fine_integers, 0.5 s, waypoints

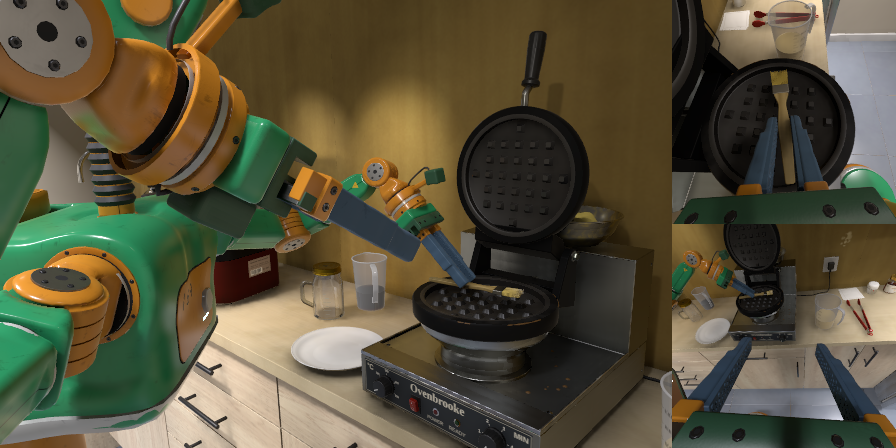R 321 -203 417, 56 66 -50, 68 -71 -18, 80. L 501 224 228, 54 -43 -72, -62 -79 1, 16. Camera 316 -559 495, -2 98 -21, 100 1 -5
32060,-20340,41731,-22218,-7563,-11644,8000,50109,22413,22772,25546,-8770,10293,1591

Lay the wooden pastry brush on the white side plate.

31953,-20322,41770,-22214,-7564,-11650,8000,49781,22607,25816,25464,-8731,10489,0
